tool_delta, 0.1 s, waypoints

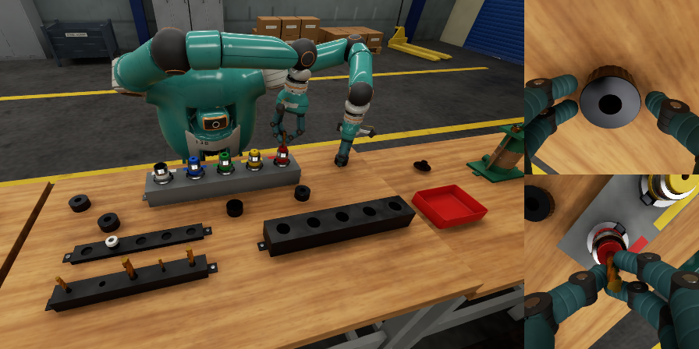R 83 398 668, -9 100 0, -87 -7 49, 0, tips 0 -9 145, 12 10 147, -12 1 144. L 304 525 753, -1 100 0, -40 0 -92, 54, tips 0 36 145, 12 -35 146, -12 -36 147. Base. Camera 549, 2 63 78, 100 -3 0

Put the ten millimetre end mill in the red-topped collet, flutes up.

R500500499501501500500t500508497i500486494m500499499 L500500500501501501499t500501500i500500500m500499500 B501499500
